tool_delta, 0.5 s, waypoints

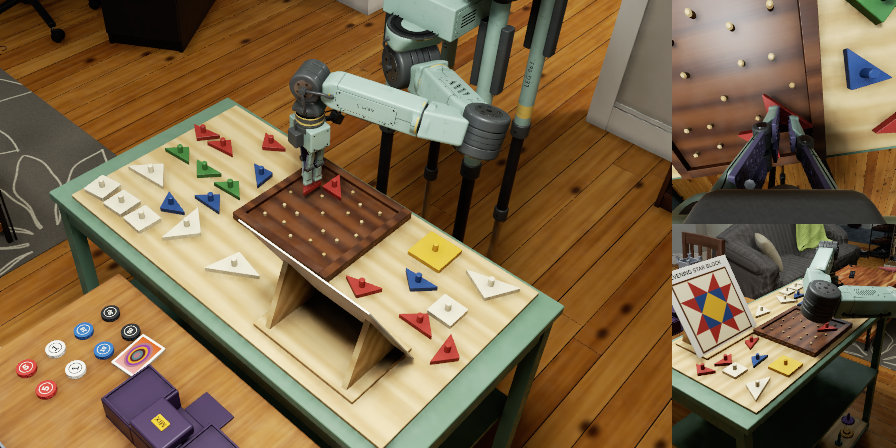R -26 1146 1366, 0 100 0, -59 0 81, 10. Base. Camera 2038, 2 69 72, 100 -3 0

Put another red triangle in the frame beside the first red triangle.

R500499513500500500497 B500500500
